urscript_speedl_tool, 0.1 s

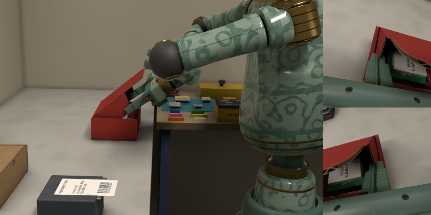R -89 361 1583, -81 58 1, 3 2 100, 2. L -90 361 1382, -80 60 0, -2 -3 100, 2. Base. Camera 1260, 1 25 97, 100 -2 0

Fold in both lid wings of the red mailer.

speedl(in_tool([0.000, 0.000, 0.000, 0.00, 0.00, 0.00]), a=5) # right
rq_move(254) # right
speedl(in_tool([0.000, 0.000, 0.000, 0.00, 0.00, 0.00]), a=5) # left
rq_move(255) # left
set_base([0.000, 0.000, 0.00])
